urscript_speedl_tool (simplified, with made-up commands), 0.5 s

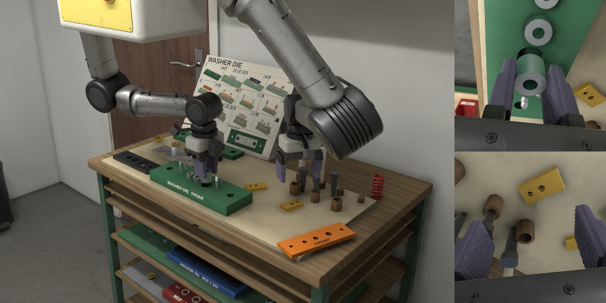R 175 529 1091, 1 100 0, -97 1 -24, 82. L -64 547 1153, 0 100 0, 69 0 72, 29. Base. Camera 635, 0 39 92, 100 1 0

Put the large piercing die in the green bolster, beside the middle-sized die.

right: speedl(in_tool([0.000, 0.000, 0.000, 0.00, 0.00, 0.00]), a=5)
right: rq_move(32)
left: speedl(in_tool([-0.002, 0.001, 0.031, 0.00, 0.00, 0.00]), a=5)
left: rq_move(200)
set_base([0.000, 0.000, 0.000])
